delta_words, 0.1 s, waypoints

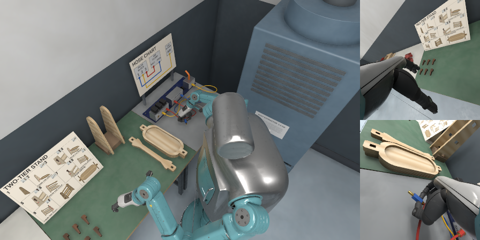R 31 1255 971, 14 99 -2, -96 13 -23, 1, tips 18 35 106, 19 57 107, 7 45 63. L -225 1029 325, 0 100 0, 99 0 15, 96, tips 15 12 123, 21 -106 124, 4 -106 125. Base. Camera 1315, 0 79 62, 100 0 0

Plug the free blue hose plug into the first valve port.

R left 33 up 17 away 11 cw 21 tipright 4 close 1t502520488i504482488m500500500 L right 0 B499499500
